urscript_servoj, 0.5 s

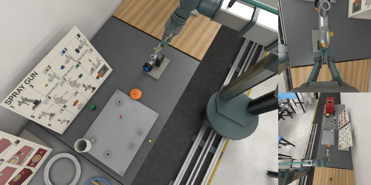R joints 84 94 89 90 18 -82 95, 187 -674 172, 33 -17 -93, -3 -98 17, 4. Torso joints 655. Base. Camera 653 -533 856, -27 -16 -95, -51 86 0
servoj([1.4743, 1.6396, 0.089, 0.090, 0.3218, -1.4333, 1.6519])
rq_move(245)
set_torso([0.655])
set_base([0.000, 0.000, 0.0000])

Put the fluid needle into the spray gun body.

servoj([1.4665, 1.6395, 0.090, 0.090, 0.3195, -1.4316, 1.6592])
rq_move(219)
set_base([0.000, 0.000, -0.0001])
